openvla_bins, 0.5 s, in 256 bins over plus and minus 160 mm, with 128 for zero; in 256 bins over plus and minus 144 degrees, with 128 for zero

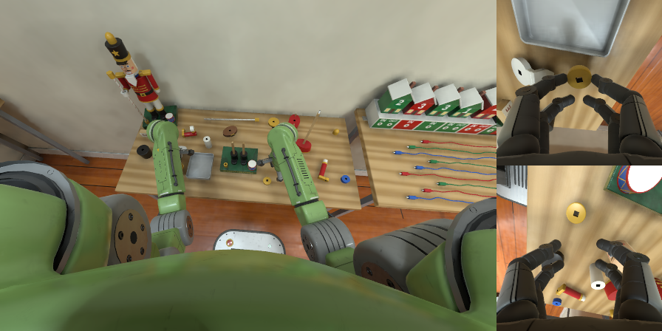R 134 22 795, 11 43 90, -29 -85 44, 53, tips 19 -35 147, 18 34 147, -18 34 147, -18 -34 146. L -328 1 824, -20 42 88, 7 91 -42, 33, tips 19 24 147, 18 -25 146, -18 -14 144, -18 14 144. Base. Camera 804, 0 -43 -90

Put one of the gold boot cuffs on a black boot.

148 147 132 130 133 130 108 128 128 128 128 128 128 128 128 128 128 128 128 216 84 84 128 132 137 38 128 126 128 128 132 127 128 132 127 128 124 127 128 128 128
